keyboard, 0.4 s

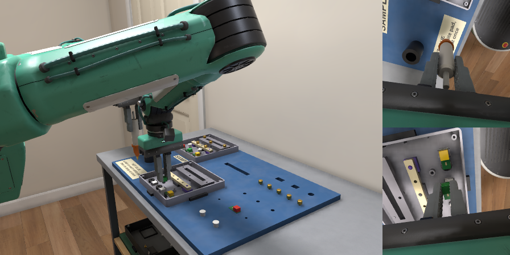R -94 373 805, 1 100 0, -86 0 -51, 12. L -189 272 957, 0 100 0, -78 0 -63, 23. Base. Camera 438, -1 28 96, 100 5 0

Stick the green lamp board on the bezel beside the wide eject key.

R> a6 f10 w5 x12 L> x23
